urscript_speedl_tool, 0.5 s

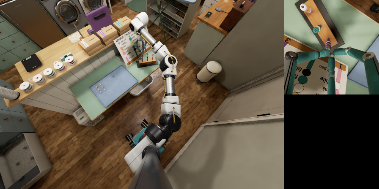R -4 752 742, 0 100 0, -74 -1 -67, 8, tips 0 -10 199, 10 5 200, -9 5 199. Base. Camera 952, 0 93 36, 100 0 0

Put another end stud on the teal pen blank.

speedl(in_tool([0.026, -0.091, 0.005, 0.00, 0.00, 0.00]), a=5)
rq_move(255)
set_thumb([0.000, 0.000, 0.000])
set_index([0.000, 0.000, 0.000])
set_middle([0.000, 0.000, 0.000])
set_base([0.000, 0.000, 0.000])
